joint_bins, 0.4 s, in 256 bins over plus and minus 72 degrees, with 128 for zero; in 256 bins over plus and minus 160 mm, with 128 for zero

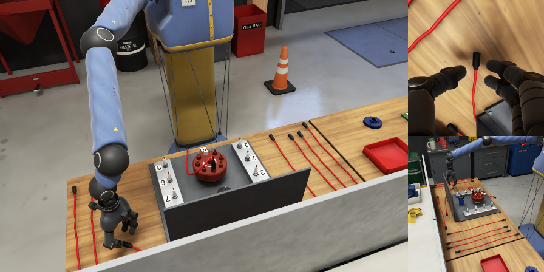R joints 89 28 -129 35 -64 30 -36, 998 -549 74, 0 0 -100, -77 64 0, 31, tips 0 -28 177, 15 26 178, -15 26 178. Torso joints 834. Base. Camera 1603 -412 1003, -72 20 -67, 30 95 -4

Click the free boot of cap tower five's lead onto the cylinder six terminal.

122 125 127 121 131 130 127 52 128 128 128 128 128 128 128 128 128 128 128 128 128
